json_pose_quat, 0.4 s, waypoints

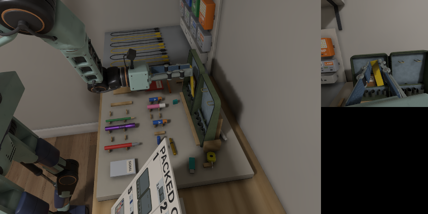R 660 54 187, 100 0 -1, 0 -98 18, 25. Base. Camera 502 -567 618, 8 73 -68, 99 -15 -4
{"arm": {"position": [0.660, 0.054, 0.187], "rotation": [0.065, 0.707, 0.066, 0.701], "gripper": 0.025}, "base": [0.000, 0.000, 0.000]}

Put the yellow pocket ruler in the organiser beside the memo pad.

{"arm": {"position": [0.675, 0.050, 0.184], "rotation": [0.067, 0.705, 0.061, 0.703], "gripper": 0.020}}
